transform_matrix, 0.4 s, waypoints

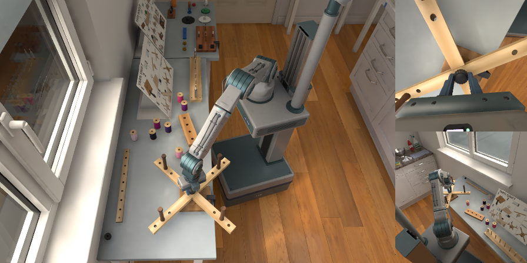R 544 411 860, 0 1 -100, -99 -17 0, 32. Base. Camera 702 989 2065, -18 -58 -79, -96 29 0
matrix: 0.166 -0.986 0.004 0.544 -0.986 -0.166 0.006 0.411 -0.005 -0.005 -1.000 0.860; gripper: 0.032
base: 0.000 0.000 0.000

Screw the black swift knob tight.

matrix: -0.651 -0.759 0.001 0.543 -0.759 0.651 -0.004 0.408 0.002 -0.003 -1.000 0.860; gripper: 0.000
